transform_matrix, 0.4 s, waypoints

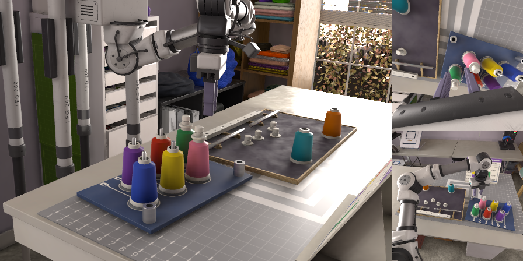R 707 -222 164, 0 -1 -100, 43 -90 1, 32. Base. Camera 1244 -1022 436, -55 77 -32, 81 59 4
matrix: 0.901 0.433 0.004 0.707 0.433 -0.901 -0.008 -0.222 0.000 0.009 -1.000 0.164; gripper: 0.032
base: 0.000 0.000 0.000

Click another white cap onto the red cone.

matrix: 0.901 0.433 0.001 0.689 0.433 -0.901 -0.006 -0.069 -0.002 0.006 -1.000 0.102
